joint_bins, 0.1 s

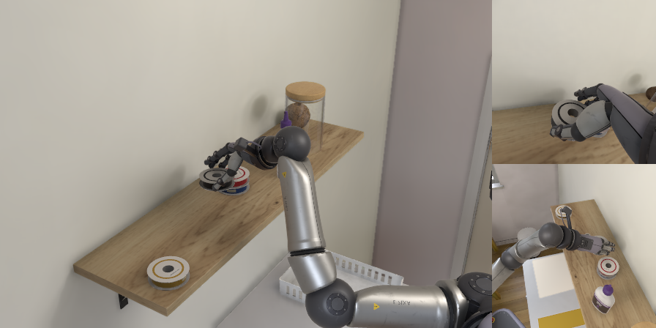R joints 92 -10 -142 87 -54 90 -155, 570 -369 69, 66 8 -75, 29 -95 15, 74, tips 18 4 105, 18 90 104, 3 91 105, -12 79 104. Torso joints 791. Camera 467 698 663, 3 -88 -47, -100 -3 -1

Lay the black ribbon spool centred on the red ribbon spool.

130 129 132 126 117 121 133 188 128 128 128 128 128 128 128 128 128 128 128 128 128
